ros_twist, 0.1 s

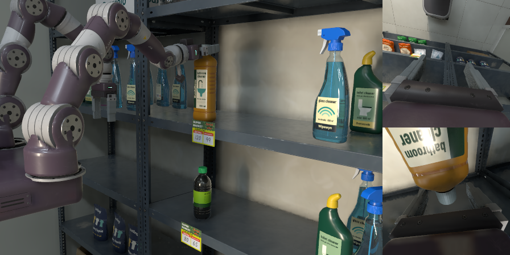R 709 -6 650, 98 10 17, -10 100 1, 94. L 396 190 404, 0 0 -100, 0 100 0, 94. Camera -260 -1004 578, 66 73 -16, 74 -67 1

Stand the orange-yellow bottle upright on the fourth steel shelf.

right_twist: {linear: {x: -0.186, y: -0.014, z: 0.003}, angular: {x: 0.00, y: 0.00, z: 0.00}}
right_gripper: {position: 0.094}
left_twist: {linear: {x: -0.003, y: 0.000, z: 0.001}, angular: {x: 0.00, y: 0.00, z: 0.00}}
left_gripper: {position: 0.094}
